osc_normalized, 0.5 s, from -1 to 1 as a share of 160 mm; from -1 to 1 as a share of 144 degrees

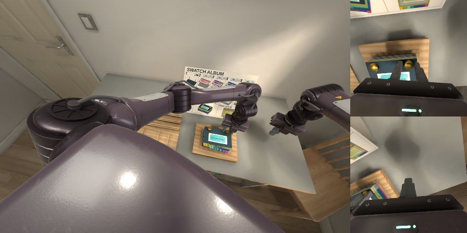R 627 -175 161, 0 0 -100, 12 -99 0, 0. L 531 2 106, -1 0 -100, 28 -96 0, 34. Base. Head 39 58. Camera 112 42 752, 41 33 -85, 62 -78 0

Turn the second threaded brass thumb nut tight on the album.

[0.000, 0.000, 0.000, 0.000, 0.000, 0.000, 1.00, 0.000, 0.000, 0.000, -0.001, -0.001, -0.010, 1.00, 0.000, 0.000, 0.000, 0.000, 0.000]
